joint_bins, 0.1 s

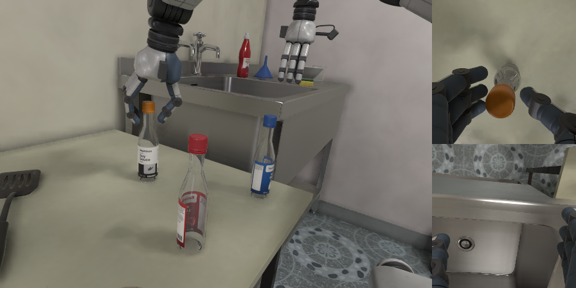R joints 155 53 49 111 -66 -79 -43, 541 -291 259, 0 0 -100, 0 100 0, 126, tips 0 -75 145, 23 74 147, 0 74 147, -23 74 147. L joints 123 5 55 51 -63 -60 85, 790 58 158, 24 -8 -97, -69 -71 -12, 38, tips 0 28 144, 23 -27 146, 0 -27 146, -23 -28 146. Torso joints 112. Camera 429 547 296, 35 -88 -31, -91 -40 9

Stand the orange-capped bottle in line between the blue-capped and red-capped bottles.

128 128 128 128 128 128 128 255 128 128 128 128 128 128 128 128 128 128 128 128 128 128 128 128 128 128 128 34 128 125 128 128 130 128 128 130 128 128 130 128 128
